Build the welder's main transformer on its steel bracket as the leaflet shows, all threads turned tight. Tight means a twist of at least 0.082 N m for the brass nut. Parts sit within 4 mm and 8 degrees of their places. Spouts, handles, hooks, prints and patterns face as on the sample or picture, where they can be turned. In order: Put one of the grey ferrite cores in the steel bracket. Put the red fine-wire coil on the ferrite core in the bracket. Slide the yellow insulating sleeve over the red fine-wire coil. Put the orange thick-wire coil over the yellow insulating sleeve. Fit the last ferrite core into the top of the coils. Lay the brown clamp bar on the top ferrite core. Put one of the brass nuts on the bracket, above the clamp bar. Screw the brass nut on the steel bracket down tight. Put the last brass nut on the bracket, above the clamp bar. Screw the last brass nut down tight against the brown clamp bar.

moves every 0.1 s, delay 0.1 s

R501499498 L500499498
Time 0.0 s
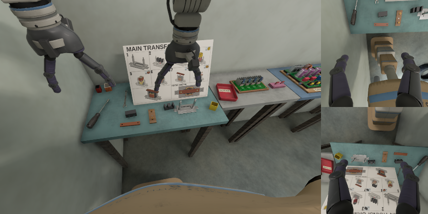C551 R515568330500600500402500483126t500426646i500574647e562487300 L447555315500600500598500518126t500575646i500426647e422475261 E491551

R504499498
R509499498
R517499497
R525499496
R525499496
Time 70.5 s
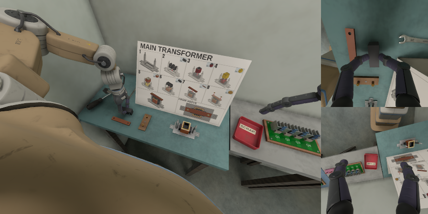C555 R587566287500600500416500554126t500426646i500574647e600486233 L451638346500600500523500597019t500516645i500481646e409536337 E534555

Lt500471485
L500497498
L500492498
L500484499
L501472499
L503463498
L511464494500501500500
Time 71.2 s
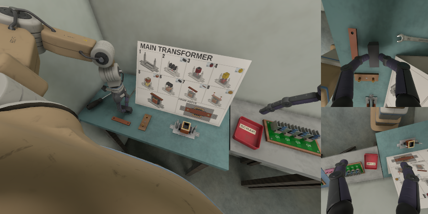C555 R587566287500600500416500554126t500426646i500574647e600486233 L452632346500600500523500597019t500516645i500481646e407534335 E534555

L522470490
L536479486500501501500
L547486483500501501500e547487520
L553489480499502500500e555487518
L553489479
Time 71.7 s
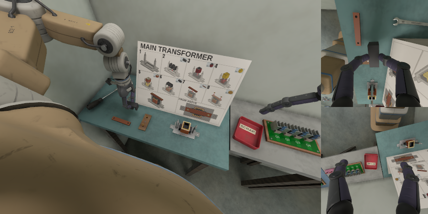C555 R587567287500600500416500554126t500426646i500574647e601486233 L465620341500600501525499597019t500516645i500481646e418528340 E534555

L552489479500501500500
L552489479500501500500e559487503
L553489479e558483498
L553488480500501499500e555486493
L553490479500502499500e553493490
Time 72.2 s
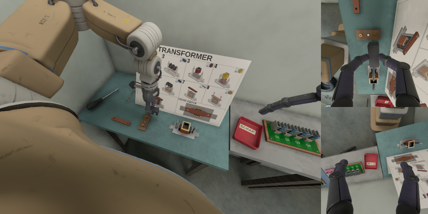C555 R586567287500600500416500554126t500426646i500574647e600486233 L492615331499600500527500596019t500516645i500481646e447521344 E534555

L553492479e553496486
L553495479500501500500e551501484
L551496481500501499500e547502481
L544499483500501499500
L535502486500501499500i500544472
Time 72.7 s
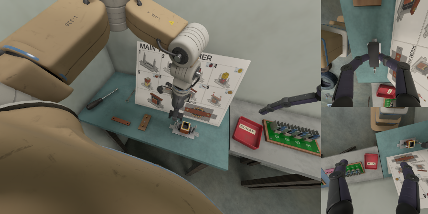C555 R586567287500600500416500554126t500426646i500574647e600486233 L520612322499600500529500596019t500516645i500481646e474519337 E534555

L521511491
L510517495
L502517498
L500512499
L499506500
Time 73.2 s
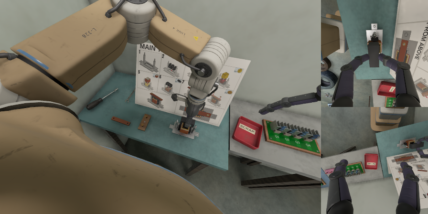C555 R586567287500600500416500554126t500426646i500574647e600486233 L531618318500600500530500595019t500516645i500481646e485524331 E534555

hold
hold
L498498499
hold
L498502500500501500500
L498505500500502500500
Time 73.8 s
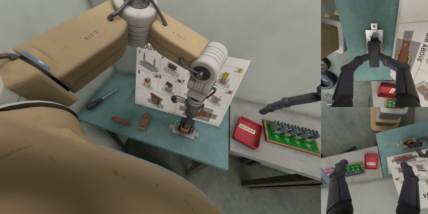C555 R586567287500600500416500554126t500426646i500574647e600486233 L531620318500600500530500595019t500516645i500481646e485525332 E534555

L498506500
L498505500
L498506499
L499507499
L499509499
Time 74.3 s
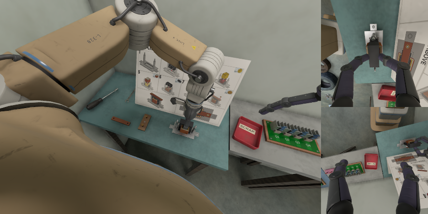C555 R586567287500600500416500554126t500426646i500574647e600486233 L530624318500600500531500595019t500516645i500481646e485528332 E534555

L499510499
L499508499
L499505499
L499502499
hold
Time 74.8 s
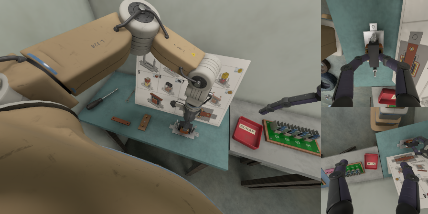C555 R586567287500600500416500554126t500426646i500574647e600486233 L530629318500600500531500595019t500516645i500481646e486531331 E534555

hold
Lt500485494i500525489
Lt500499500i500501500
Lt500502500i500498500
Lt500504500i500496500
Lt500507500i500495500
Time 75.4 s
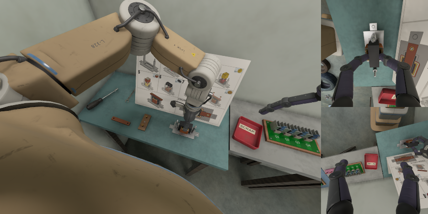C555 R586567287500600500416500554126t500426646i500574647e600486233 L531629318500600500531500595022t500518646i500479647e486531332 E534555

Lt500508500i500494500
Lt500505500i500497500
hold
L499495499
L499489499
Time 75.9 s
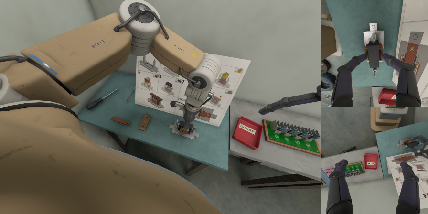C555 R586567287500600500416500554126t500426646i500574647e600486233 L531629318500600500531500595036t500526646i500474647e486531331 E534555

L498480499
L498473499
L499472500
L499479499
L499488499
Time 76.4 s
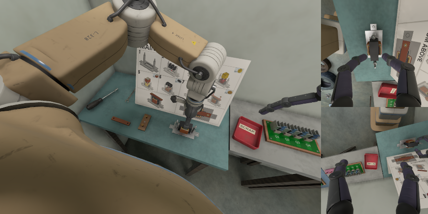C555 R586567287500600500416500554126t500426646i500574647e600486233 L530619318500600500531500595036t500526646i500474647e484525332 E534555

L499494499
hold
hold
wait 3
L497500500
hold
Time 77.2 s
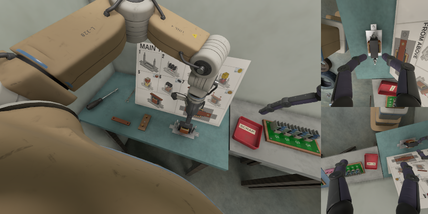C555 R586567287500600500416500554126t500426646i500574647e600486233 L531616318500600500531500595036t500526646i500474647e484523332 E534555

hold
hold
Lt500502501i500498501
Lt500514504i500486503
Lt500530505i500469504
Lt500538501i500459500
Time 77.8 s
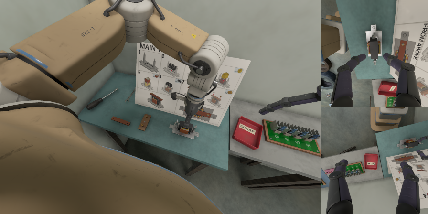C555 R586567287500600500416500554126t500426646i500574647e600486233 L530616319500600500531500595050t500534648i500467649e483523332 E534555

Lt500532497i500464497
Lt500520496
Lt500512497
hold
hold
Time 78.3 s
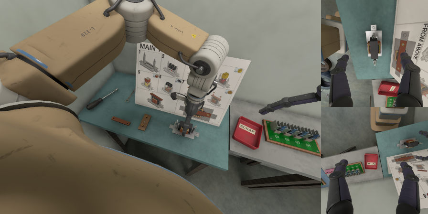C555 R586567287500600500416500554126t500426646i500574647e600486233 L530616319500600500531500595126t500574646i500427647e483523332 E534555

Lt500499500
L497499499t500487500i500512500
L492500500
L486501501t500489499
L480502502t500493499i500509499
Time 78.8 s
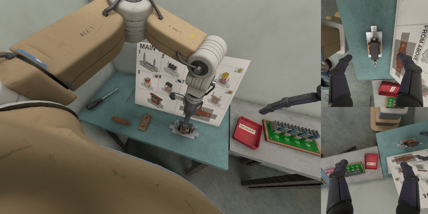C555 R586567287500600500416500554126t500426646i500574647e600486233 L528617319500600500531500595110t500564646i500437647e482524333 E534555

L474504503t500494500i500510499e483500510
L468505504t500494500i500510499
L465505505500501500500t500494500i500511500
L461506505t500493500i500512496
L460506505t500493500i500513493
